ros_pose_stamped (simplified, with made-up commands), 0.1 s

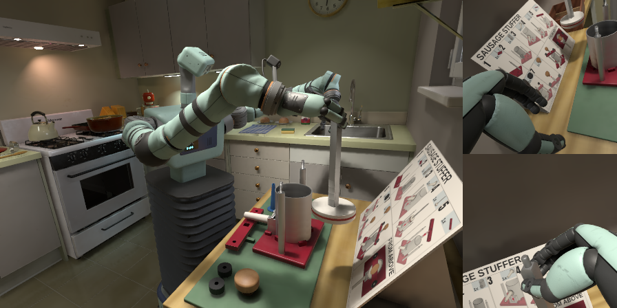R 737 -83 366, 22 84 -49, 97 -26 0, 11, tips 12 26 105, 18 49 106, 3 51 105. L 509 301 261, -15 -31 -94, -91 42 0, 39, tips 13 -13 104, 18 -65 106, 4 -65 105. Base. Camera 976 -551 448, -74 61 -28, 65 76 -6
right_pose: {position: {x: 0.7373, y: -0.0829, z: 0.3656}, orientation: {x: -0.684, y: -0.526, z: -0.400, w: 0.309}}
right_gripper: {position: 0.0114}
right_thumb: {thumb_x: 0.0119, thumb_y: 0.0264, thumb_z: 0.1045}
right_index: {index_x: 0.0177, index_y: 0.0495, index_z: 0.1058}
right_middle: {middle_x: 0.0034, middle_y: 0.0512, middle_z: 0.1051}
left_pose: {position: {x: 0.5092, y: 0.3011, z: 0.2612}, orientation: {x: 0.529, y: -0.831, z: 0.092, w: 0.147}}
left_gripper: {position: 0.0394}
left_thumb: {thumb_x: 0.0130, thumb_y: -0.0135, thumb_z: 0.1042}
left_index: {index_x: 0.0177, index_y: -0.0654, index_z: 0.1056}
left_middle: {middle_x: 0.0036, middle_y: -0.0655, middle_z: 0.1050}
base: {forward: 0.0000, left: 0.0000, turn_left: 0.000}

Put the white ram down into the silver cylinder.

right_pose: {position: {x: 0.7130, y: -0.0565, z: 0.3819}, orientation: {x: -0.639, y: -0.586, z: -0.365, w: 0.338}}
right_gripper: {position: 0.0000}
right_thumb: {thumb_x: 0.0148, thumb_y: 0.0331, thumb_z: 0.1025}
right_index: {index_x: 0.0174, index_y: 0.0436, index_z: 0.1040}
right_middle: {middle_x: 0.0035, middle_y: 0.0504, middle_z: 0.1043}
left_pose: {position: {x: 0.5088, y: 0.3009, z: 0.2614}, orientation: {x: 0.529, y: -0.831, z: 0.092, w: 0.147}}
left_gripper: {position: 0.0399}
left_thumb: {thumb_x: 0.0131, thumb_y: -0.0132, thumb_z: 0.1042}
left_index: {index_x: 0.0176, index_y: -0.0661, index_z: 0.1055}
left_middle: {middle_x: 0.0036, middle_y: -0.0661, middle_z: 0.1049}
base: {forward: 0.0001, left: 0.0000, turn_left: 0.000}
